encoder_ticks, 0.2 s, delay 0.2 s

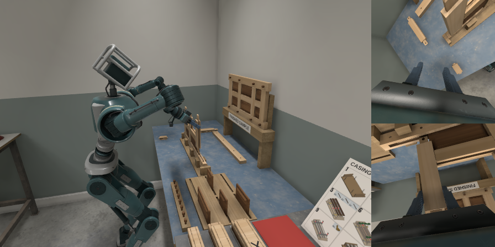R joints 120 24 -115 124 54 -76 -71, 488 -66 260, 79 -2 -62, 2 100 -1, 45. L joints 77 86 -53 122 83 -95 -21, 407 399 288, 41 10 -91, -74 -55 -39, 50. Torso joints 330. Base. Camera 164 -1221 692, 20 92 -33, 97 -23 -3
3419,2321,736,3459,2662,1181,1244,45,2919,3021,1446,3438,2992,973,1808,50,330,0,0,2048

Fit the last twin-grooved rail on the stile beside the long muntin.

3389,2313,717,3460,2623,1180,1270,35,2919,3021,1447,3438,2992,972,1808,50,330,0,0,2048
